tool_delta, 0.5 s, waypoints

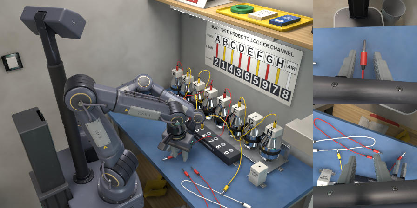R 55 768 829, 9 98 15, -84 0 54, 32. L 26 987 1099, -62 74 -27, -41 -1 91, 31. Base. Camera 1030, -3 54 84, 100 5 0

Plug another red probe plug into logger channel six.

R500500500 L481500519501499500494 B500500500
